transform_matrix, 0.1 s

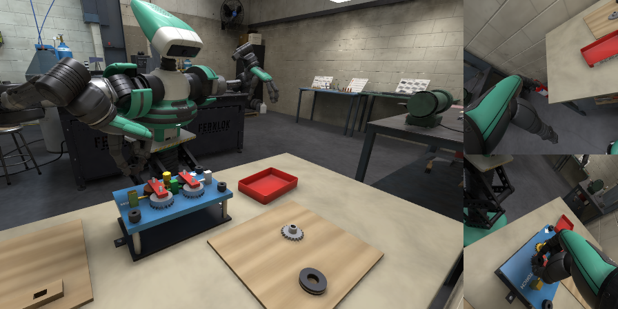R 377 -416 157, 1 0 -100, 7 100 0, 9, tips 15 30 124, 15 62 126, 7 45 62, -10 43 56, -22 41 50. L 379 228 252, 1 0 -100, -100 0 -1, 96, tips 15 12 123, 21 -106 124, 4 -106 125, -13 -107 122, -28 -104 102. Base. Camera 828 -694 383, -51 78 -36, 83 55 3
right matrix: -0.998 0.065 0.007 0.377 0.065 0.998 -0.003 -0.416 -0.007 -0.003 -1.000 0.157; gripper: 0.009; thumb: 0.015 0.030 0.124; index: 0.015 0.062 0.126; middle: 0.007 0.045 0.062; ring: -0.010 0.043 0.056; little: -0.022 0.041 0.050
left matrix: -0.001 -1.000 0.006 0.379 -1.000 0.001 -0.001 0.228 0.001 -0.006 -1.000 0.252; gripper: 0.096; thumb: 0.015 0.012 0.123; index: 0.021 -0.106 0.124; middle: 0.004 -0.106 0.125; ring: -0.013 -0.107 0.122; little: -0.028 -0.104 0.102
base: 0.000 0.000 0.000

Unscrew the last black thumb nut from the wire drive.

right matrix: -0.885 0.466 0.005 0.367 0.466 0.885 -0.005 -0.424 -0.007 -0.003 -1.000 0.155; gripper: 0.000; thumb: 0.017 0.050 0.117; index: 0.019 0.040 0.118; ring: -0.010 0.043 0.055; little: -0.021 0.042 0.051
left matrix: -0.001 -1.000 0.006 0.379 -1.000 0.001 0.000 0.228 0.000 -0.006 -1.000 0.252
